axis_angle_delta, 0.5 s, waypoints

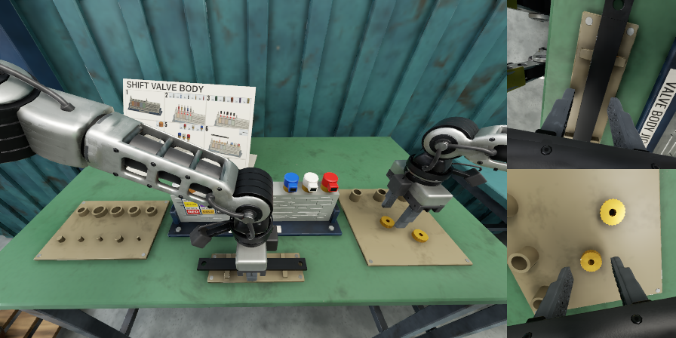R 371 -388 56, 0 0 -100, -99 12 0, 48. L 312 -34 28, 1 0 -100, 99 -13 1, 42. Base. Head -8 40. Camera 124 -11 441, 76 -10 -64, -13 -99 0

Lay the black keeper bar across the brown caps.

right position: 0.0 0.0 0.0
left position: 0.0 0.0 0.1; rotation: 0.16 0.99 0.00 0.3; gripper: 0.0
